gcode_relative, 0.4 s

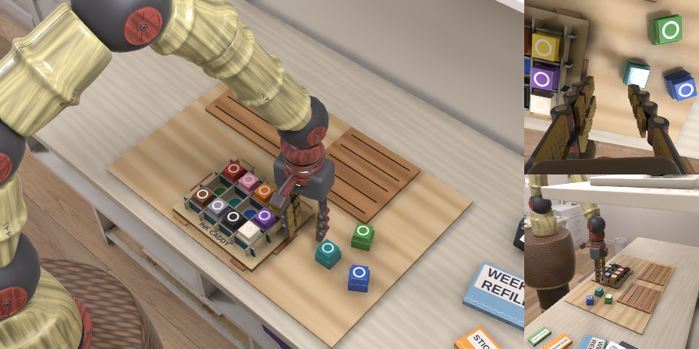R 388 -353 920, 0 0 -100, -30 -95 0, 42. Base. Camera -449 -526 2109, 61 18 -77, 20 -98 -7

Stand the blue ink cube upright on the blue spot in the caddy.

G91 G1 X-38.0 Y-77.0 Z-7.1 A-0.2 B0.0 C13.3 S41.5
